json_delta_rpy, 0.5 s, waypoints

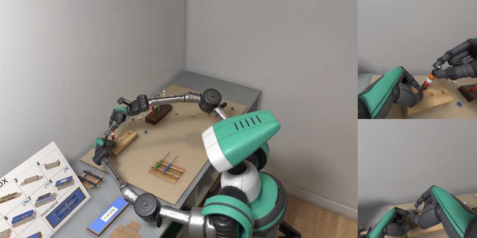R 744 -112 170, 34 47 -82, 80 -59 0, 8, tips 15 30 124, 16 61 126, 7 44 65, -10 41 58, -22 41 52. L 751 -100 76, -15 -84 -52, -98 18 0, 0, tips 15 -36 124, 16 -55 126, 7 -45 62, -10 -43 56, -22 -41 51. Base. Camera 10 906 1092, 29 -76 -58, -93 -36 1

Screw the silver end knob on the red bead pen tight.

{"right": {"position": {"x": 2.5, "y": -0.6, "z": 0.0}, "rotation": {"roll": 0.3, "pitch": -0.6, "yaw": 35.2}, "grip": 0.10, "thumb": {"thumb_x": 0.0, "thumb_y": -0.1, "thumb_z": -0.1}, "index": {"index_x": -0.6, "index_y": 3.1, "index_z": 0.0}, "middle": {"middle_x": -0.9, "middle_y": -1.0, "middle_z": 7.0}, "ring": {"ring_x": 0.1, "ring_y": -0.9, "ring_z": 6.3}, "little": {"little_x": 0.5, "little_y": -1.0, "little_z": 5.9}}, "left": {"position": {"x": 0.6, "y": 0.3, "z": -0.4}, "thumb": {"thumb_x": 1.1, "thumb_y": -11.9, "thumb_z": -3.9}, "index": {"index_x": 2.1, "index_y": 13.2, "index_z": -4.7}, "middle": {"middle_x": 0.0, "middle_y": 0.0, "middle_z": -0.1}, "ring": {"ring_x": -0.2, "ring_y": 0.5, "ring_z": 0.3}, "little": {"little_x": 0.4, "little_y": 0.0, "little_z": 0.1}}, "base": {"forward": -0.1, "left": 0.2, "turn_left": 0.0}}
